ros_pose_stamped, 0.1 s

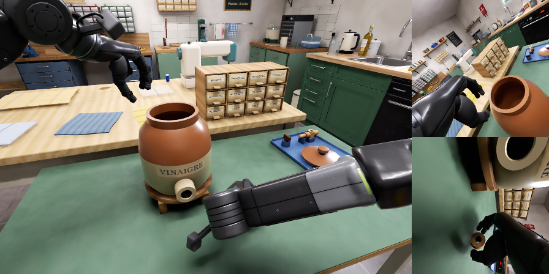R 563 -94 24, 21 -63 -75, 95 32 0, 45, tips 15 17 125, 24 77 126, 7 76 125, -10 41 66, -21 39 60. L 638 186 327, 29 -9 -95, -91 29 -30, 36, tips 15 -21 124, 24 -72 125, 7 -73 125, -10 -40 66, -21 -39 59. Base. Camera 188 6 468, 86 5 -50, 5 -100 -1
right_pose: {position: {x: 0.5635, y: -0.0943, z: 0.0239}, orientation: {x: 0.543, y: 0.760, z: -0.208, w: 0.290}}
right_gripper: {position: 0.0446}
right_thumb: {thumb_x: 0.0146, thumb_y: 0.0168, thumb_z: 0.1247}
right_index: {index_x: 0.0238, index_y: 0.0767, index_z: 0.1258}
right_middle: {middle_x: 0.0068, middle_y: 0.0760, middle_z: 0.1252}
right_ring: {ring_x: -0.0096, ring_y: 0.0406, ring_z: 0.0656}
right_little: {little_x: -0.0215, little_y: 0.0388, little_z: 0.0598}
left_pose: {position: {x: 0.6382, y: 0.1859, z: 0.3271}, orientation: {x: -0.583, y: 0.798, z: -0.124, w: 0.089}}
left_gripper: {position: 0.0359}
left_thumb: {thumb_x: 0.0152, thumb_y: -0.0215, thumb_z: 0.1242}
left_index: {index_x: 0.0236, index_y: -0.0722, index_z: 0.1252}
left_middle: {middle_x: 0.0067, middle_y: -0.0725, middle_z: 0.1251}
left_ring: {ring_x: -0.0100, ring_y: -0.0399, ring_z: 0.0661}
left_little: {little_x: -0.0215, little_y: -0.0394, little_z: 0.0591}
base: {forward: 0.0000, left: 0.0000, turn_left: 0.000}

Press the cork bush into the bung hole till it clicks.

right_pose: {position: {x: 0.5637, y: -0.0944, z: 0.0238}, orientation: {x: 0.543, y: 0.760, z: -0.208, w: 0.290}}
right_gripper: {position: 0.0384}
right_thumb: {thumb_x: 0.0146, thumb_y: 0.0228, thumb_z: 0.1247}
right_index: {index_x: 0.0238, index_y: 0.0707, index_z: 0.1258}
right_middle: {middle_x: 0.0058, middle_y: 0.0710, middle_z: 0.1252}
right_ring: {ring_x: -0.0096, ring_y: 0.0402, ring_z: 0.0651}
right_little: {little_x: -0.0213, little_y: 0.0387, little_z: 0.0598}
left_pose: {position: {x: 0.6381, y: 0.1858, z: 0.3272}, orientation: {x: -0.583, y: 0.798, z: -0.124, w: 0.089}}
left_gripper: {position: 0.0356}
left_thumb: {thumb_x: 0.0152, thumb_y: -0.0217, thumb_z: 0.1243}
left_index: {index_x: 0.0236, index_y: -0.0715, index_z: 0.1253}
left_middle: {middle_x: 0.0063, middle_y: -0.0717, middle_z: 0.1252}
left_ring: {ring_x: -0.0100, ring_y: -0.0404, ring_z: 0.0662}
left_little: {little_x: -0.0212, little_y: -0.0394, little_z: 0.0582}
base: {forward: 0.0000, left: 0.0001, turn_left: 0.000}
